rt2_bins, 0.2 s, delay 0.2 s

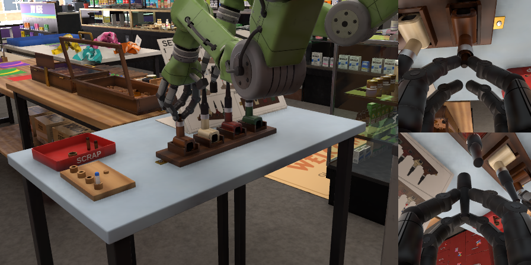R 542 -58 184, 24 24 -94, -71 70 0, 7, tips 19 -11 146, 18 12 146, -18 5 145, -18 -5 145. L 507 85 116, 35 -4 -93, 11 99 0, 6, tips 18 10 147, 18 -12 147, -18 -9 147, -18 10 147. Base. Camera -317 713 401, 72 -61 -32, -66 -75 -3

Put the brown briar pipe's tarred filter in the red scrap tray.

0 128 128 128 128 128 128 255 128 128 128 128 128 128 128 128 128 128 128 128 128 128 134 128 128 128 255 128 120 126 128 138 125 128 134 124 128 123 124 128 128 128
